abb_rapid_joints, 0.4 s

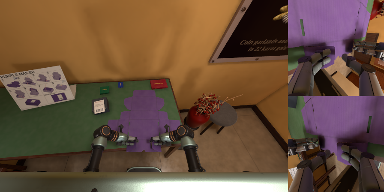R joints -16 -4 100 39 -85 85, 322 -63 56, 0 67 -74, 0 -74 -67, 27, tips 0 -23 146, 12 21 146, -12 21 146. L joints -16 -3 99 39 -86 85, 322 65 56, 0 -67 -74, 0 -74 67, 28, tips 0 23 146, 12 -22 147, -12 -21 147. Torso joints 883. Base. Head 0 53. Camera 127 0 817, 60 0 -80, 0 -100 0
T_ROB_R: MoveAbsJ [-16.0,-3.5,99.5,38.6,-85.4,85.1], vmax, fine, tool0;
T_ROB_R: g_MoveTo 27.0;
T_ROB_R: Set_thumb [0.0,-22.8,145.7];
T_ROB_R: Set_index [11.5,21.5,146.3];
T_ROB_R: Set_middle [-11.5,21.1,146.4];
T_ROB_L: MoveAbsJ [-16.0,-3.0,99.4,39.4,-85.5,84.9], vmax, fine, tool0;
T_ROB_L: g_MoveTo 27.7;
T_ROB_L: Set_thumb [0.0,23.3,145.5];
T_ROB_L: Set_index [11.5,-21.6,146.7];
T_ROB_L: Set_middle [-11.5,-21.4,146.8];
Set_torso [883.2];
Set_base [0.0,0.0,0.0];
Set_head [0.1,52.9];

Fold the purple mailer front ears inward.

T_ROB_R: MoveAbsJ [-21.1,7.0,107.2,48.0,-80.3,88.5], vmax, fine, tool0;
T_ROB_R: g_MoveTo 28.1;
T_ROB_R: Set_thumb [0.0,-22.9,145.7];
T_ROB_R: Set_index [11.5,21.6,146.3];
T_ROB_R: Set_middle [-11.5,22.2,147.5];
T_ROB_L: MoveAbsJ [-21.2,7.6,107.2,48.7,-80.0,88.5], vmax, fine, tool0;
T_ROB_L: g_MoveTo 28.3;
T_ROB_L: Set_thumb [0.0,23.5,145.4];
T_ROB_L: Set_index [11.5,-22.4,146.9];
T_ROB_L: Set_middle [-11.5,-21.8,147.1];
Set_base [0.2,-0.1,0.0];
